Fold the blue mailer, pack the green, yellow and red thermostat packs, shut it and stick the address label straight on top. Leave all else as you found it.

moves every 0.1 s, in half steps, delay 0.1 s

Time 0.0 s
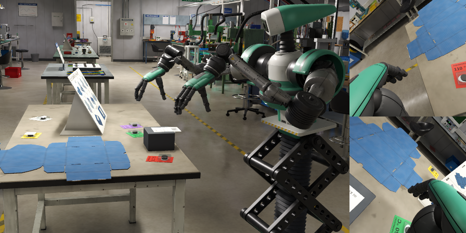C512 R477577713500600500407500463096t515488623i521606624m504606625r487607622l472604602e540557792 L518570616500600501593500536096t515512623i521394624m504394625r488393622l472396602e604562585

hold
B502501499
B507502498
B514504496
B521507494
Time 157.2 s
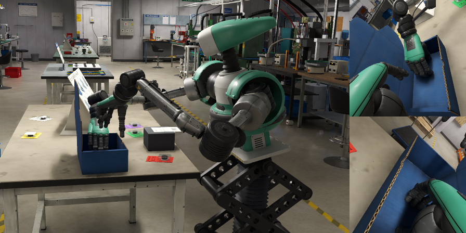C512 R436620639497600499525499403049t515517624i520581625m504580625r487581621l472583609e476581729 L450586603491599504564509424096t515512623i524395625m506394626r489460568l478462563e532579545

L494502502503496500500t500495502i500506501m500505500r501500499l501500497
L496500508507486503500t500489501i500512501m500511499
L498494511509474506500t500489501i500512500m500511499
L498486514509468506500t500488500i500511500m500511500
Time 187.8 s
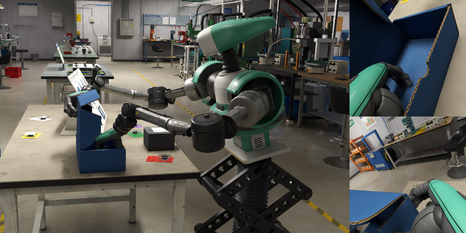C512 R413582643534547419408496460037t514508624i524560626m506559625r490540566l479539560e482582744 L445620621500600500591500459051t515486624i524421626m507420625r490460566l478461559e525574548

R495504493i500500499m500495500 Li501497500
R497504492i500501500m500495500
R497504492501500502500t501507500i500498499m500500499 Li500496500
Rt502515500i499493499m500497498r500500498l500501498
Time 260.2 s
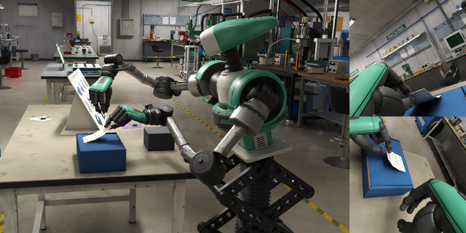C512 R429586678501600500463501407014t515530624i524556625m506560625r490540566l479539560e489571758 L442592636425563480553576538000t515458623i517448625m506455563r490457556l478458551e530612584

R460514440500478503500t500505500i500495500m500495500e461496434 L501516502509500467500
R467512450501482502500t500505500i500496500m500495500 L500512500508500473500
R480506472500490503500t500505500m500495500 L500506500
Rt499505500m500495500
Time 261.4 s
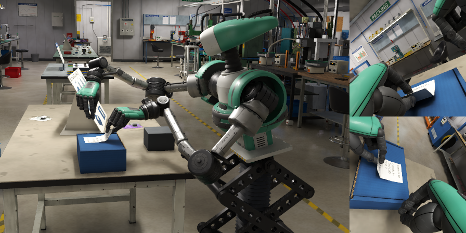C512 R421589666500600500478500402000t515541624i524550625m507550625r490540563l479539557e480571742 L443596636440579484568560542000t517458623i519448625m506455563r490457556l478458551e528613589

Rr499501498
Rl500501499 L500498500
hold
hold
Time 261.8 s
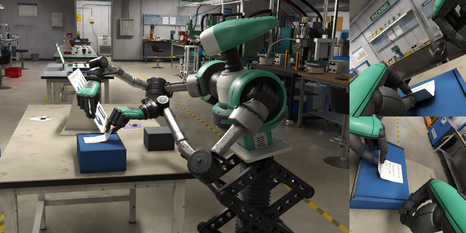C512 R421589666500600500478500402000t515541624i524550625m507550625r490541560l479540555e480571743 L443596636440579484568560541000t516458623i518448625m506455563r490457556l478458551e528613589

R504502471500494500500
R508504438500486500500
R512510413500482500500
R517514405500482500500
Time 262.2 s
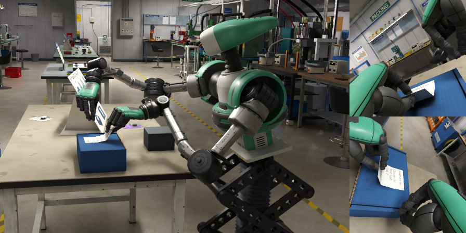C512 R422589658500600500484500401000t515541624i524550625m507550625r490541560l479540555e479572738 L443596637440579484568560541000t516458623i518448625m506455563r490457556l478458551e528613589

R523516401498486501500
R525518404498490501500 Lt504490496
R523528418496494501500e495506457
R518534439496496501500e499510471
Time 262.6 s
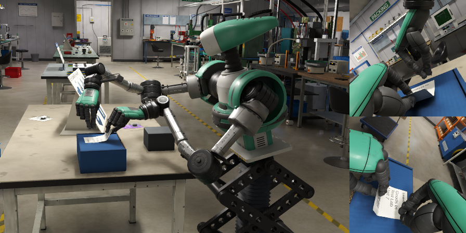C512 R427593638500600499494499400000t515541624i524550625m507550625r490541560l479540555e476573724 L443596636440579484568560542000t516458623i518448625m506455563r490457556l478458551e528613589

R510532469
R503524490
R500514500
hold
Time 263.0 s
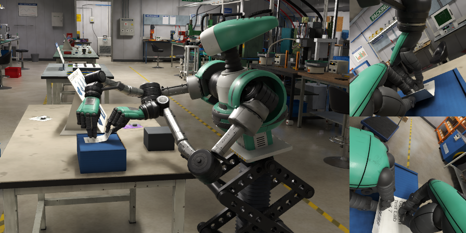C512 R428600632500600498495498400000t515541624i524550625m507550625r490541560l479540555e476575720 L443596636440579484568560541000t516459623i518448625m506455563r490457556l478458551e528612589

hold
hold
hold
hold
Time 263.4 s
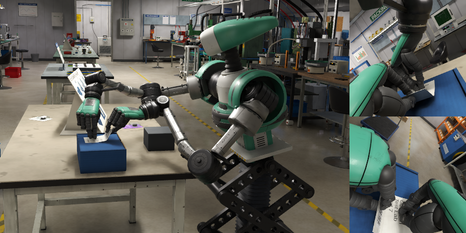C512 R428600632500600498495498400000t515541624i524550625m507550625r490541560l479540555e476575720 L443596636440579484568560541000t516459623i518448625m506455563r490457556l478458551e528612589

hold
R502500499
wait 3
R500500500
R500504500
R500508500
R500510500
Rt501508498i499497499m499497498
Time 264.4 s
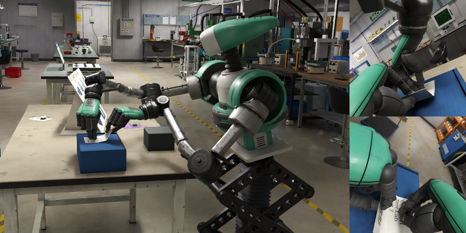C512 R428600632500600498495498400000t515541624i524550625m507550625r490541560l479540555e476575720 L443596636440579484568560541000t516459623i518448625m506455563r490457556l478458551e528612589

Rt501509497r500501498l500500498
Rr500501497
Rl500501498
Rr500501498l500501498
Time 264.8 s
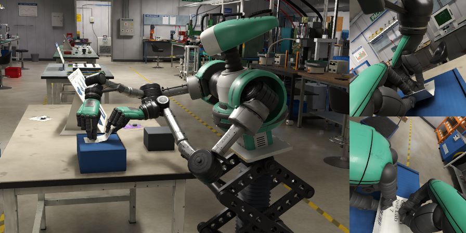C512 R428601632500600498495498400000t515542624i523549625m506549625r490542559l478540553e476576720 L443596636440579484568560541000t516459623i518449625m506455563r490457556l478458551e528612589

R501508502r500501498 Lt502494498i500507497
R501510502 Lt500499500i500501500
Lt500501500i500499500
R498510501 Lt501502500i501498500
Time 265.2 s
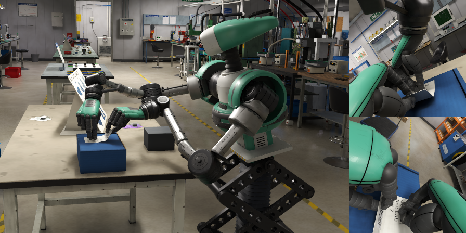C512 R428601632500600497495497400000t515542624i523549625m506549625r490543556l478541551e476576721 L443596636440579484568560541000t516459624i517448625m506455563r490457556l478458551e528612589

Lt500502500i500498500
Lt501503500i500497500
Lt500508500i499492500m500502503r500502503l500501503
Lt500509500i498492500m500503505r501503504
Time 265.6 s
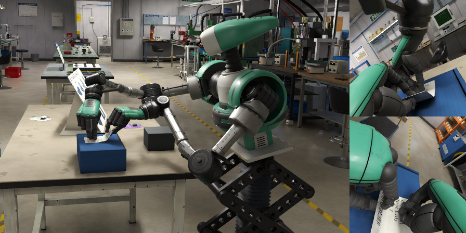C512 R428601632500600497495497400000t515542624i523549625m506549625r490543556l478541551e476576720 L443596636440579484568560542000t515462624i517446625m506455563r490457556l478458551e528612589

Lt500509500m500500505r500502506l501502506
Lm500500504l500501503
Lt501504500l500500503
Lt501502500m500500502r500500502l500500502
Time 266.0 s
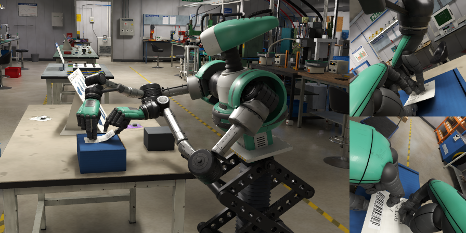C512 R428601632500600497495497400000t515542624i523549625m506549625r490543556l478541551e476576720 L443596636440579484568560542010t514472624i516438625m506457568r490460562l478460556e528612589

L504498502m500500502r500500502
L513498505t502500501m500500502r500500502
L525500507t502499501m500500502r500500502l501500501e502502499
L534498510m500500502e503504498
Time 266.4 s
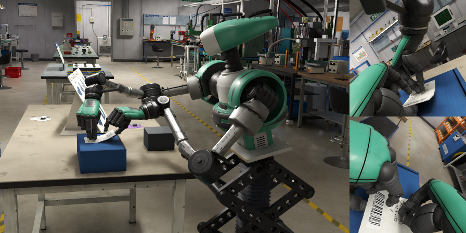C512 R428601632500600497495497400000t515542624i523549625m506549625r490543556l478541551e476576720 L444596637440579484568560542010t515473624i516438625m506457571r490460564l478460558e529613589

L538488512t501500500m500500502e501502504
L534476510t500498500m500500502l500501501
L510472503498502497500t499497500m500499502
L475476493492508496500t499498500
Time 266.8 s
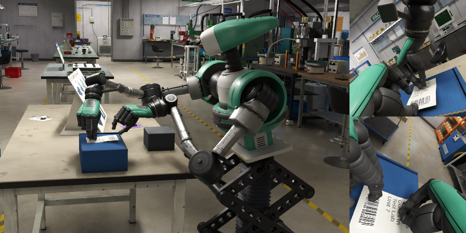C512 R428601632500600497495497400000t515542624i523550625m506549625r490543556l478541551e476576720 L451594639440578484568560541009t516471625i516438625m507457573r490460566l479461559e529613589

L448486485487516495500
R498512501 L441498483482526495500
L451512486483524497500
L466528490489514498500e505492472
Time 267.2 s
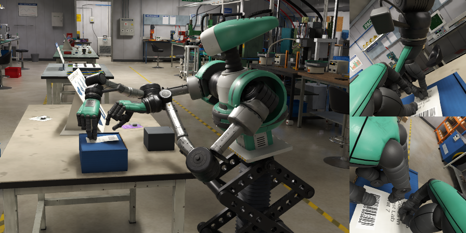C512 R428601632500600497495497400000t515542624i523550625m506549625r490543556l478541551e476576720 L443590637441579484574561528007t515469625i515438625m507456574r490460566l478461560e526610586

L478534493
L488534496
R498510501 L494526499
hold
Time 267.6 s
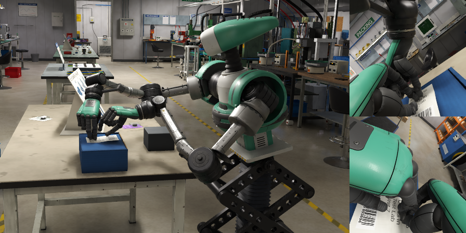C512 R428601632500600497495497400000t515542624i523550625m506549625r490543556l478541551e476576720 L438596635441579483576562521007t515469625i515438625m507456574r490460566l478461560e528610582

hold
hold
hold
L499502498
L499504498
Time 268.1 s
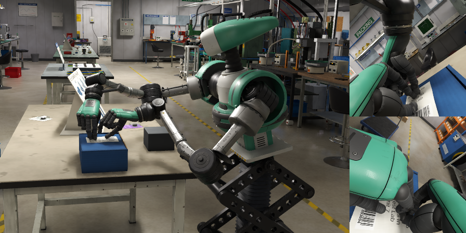C512 R428601632500600497495497400000t515542624i523550625m506549625r490543556l478541551e476576720 L438598635441579483576562521007t515469625i515438625m507456574r490460566l478461560e528610582

hold
hold
hold
R498512501 L497504500
L494506499t499501500
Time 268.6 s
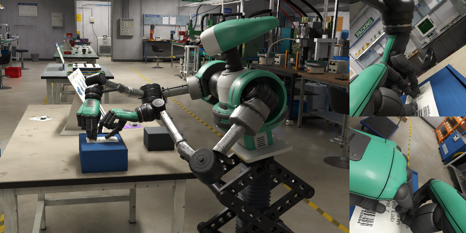C512 R428601632500600497495497400000t515542624i523550625m506549625r490543556l478541551e476576720 L438598635441579483576562521006t515469624i515438625m507456574r490460566l478461560e529610582

R498510501 L493508497
L493508497
L493508497
L494508499t500503500
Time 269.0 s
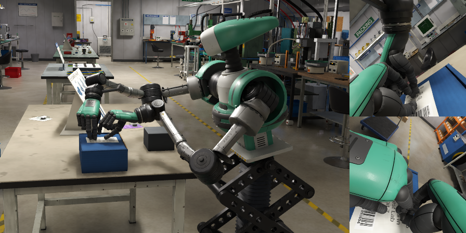C512 R428601632500600497495497400000t515542624i523550625m506549625r490543556l478541551e476576720 L437599635440579484576562521005t515467624i515438625m507456574r490460566l478461560e529610582

R496510501 L500508500t500504501
R489510498 L508508501t500505501
R483510497 L515508504
R480510497 L516512506t500508502
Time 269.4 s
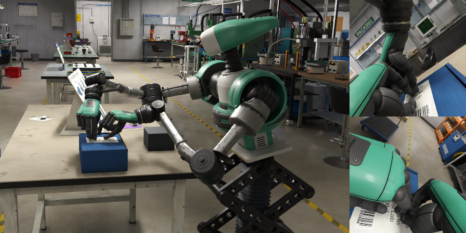C512 R428601631500600497495497400000t515542624i524550625m506549625r490543556l478541551e476576720 L438600635440579483576562521002t515465623i515438625m507456574r490460566l478461560e529611582

R480510497 L513514505t499509502
R480510497 L515516504t499511503
R487512499 L512516504t499514503
R502512503 L504516502t499517504
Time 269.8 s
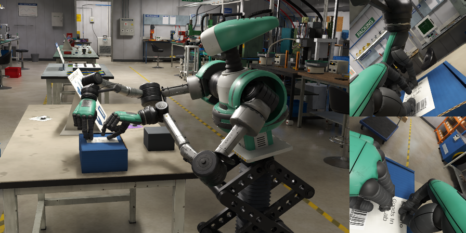C512 R425601631500600497495497400000t515542624i524550625m506549625r490543556l478541551e475575717 L441601636440578484575562521000t516461622i515438625m507456574r490460566l478461560e531612582

R515510507 Lt498520504
R524510510 L496514501t498522504
R529512509t501507498 Lt498524504
R533512509 L497514500t499526505
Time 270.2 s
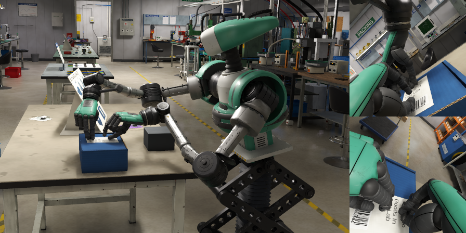C512 R427601631499600497495497400000t515542624i523550625m506549625r490543556l478541551e476576719 L442601636440578484575562521000t515460622i515438625m507456574r490460566l478461560e532612582

R531510510 Lt499527505
R531510510 L500514500t499529505
R522510507 Lt499530504
R511510505 Lt498531504
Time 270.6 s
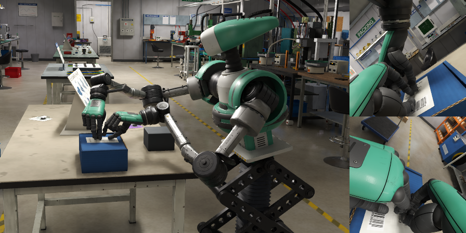C512 R434601633499600497495497400000t514543624i523550625m506550625r490543556l478541551e477578725 L442600636440578484575563521000t516461622i515438625m507456574r490460566l478461560e531612582

Ri499496498 Lt498533504
Lt498534504i499497501
Lt498535503
R500502500t501502499i500501500m500501500 L501512502t499542501i499490501
